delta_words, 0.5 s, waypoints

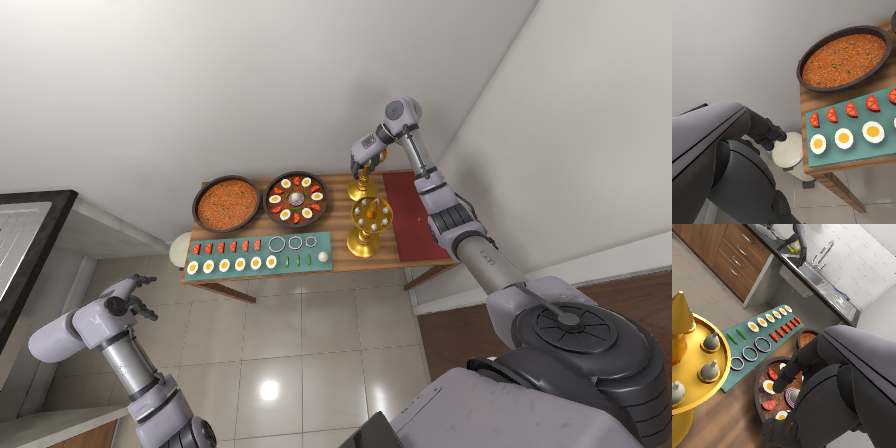R 88 609 473, -3 100 -2, -94 -4 -33, 14, tips 15 26 124, 22 67 126, 5 43 74, -11 40 66, -27 38 60. L -538 681 82, 6 100 -4, 47 -6 -88, 96, tips 15 12 123, 26 -105 124, 5 -106 125, -16 -106 122, -40 -102 103. Base. Camera 1744, 0 90 43, 100 0 0

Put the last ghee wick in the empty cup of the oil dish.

R left 1 down 2 away 13 tipaway 0 open 1t500500500i501500500m500500500r500500500l500500500 L right 0 tipaway 0t500500500 B500500500
